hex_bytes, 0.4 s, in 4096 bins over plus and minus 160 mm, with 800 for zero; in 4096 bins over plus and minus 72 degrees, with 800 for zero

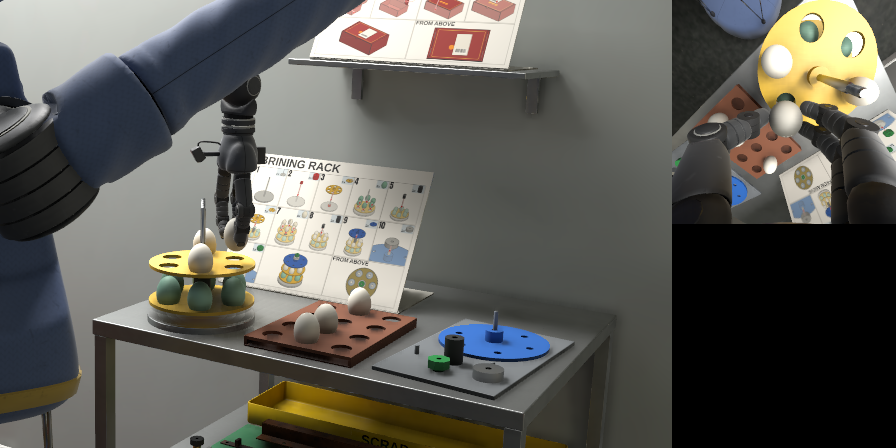R -165 379 1795, 0 100 1, -32 0 95, 37, tips 0 -30 176, 15 30 178, -15 30 178. Base. Camera 1358, 1 20 98, 100 -4 0

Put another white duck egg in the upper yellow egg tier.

80B805847800800800DAA800800800800800800800800800800800800
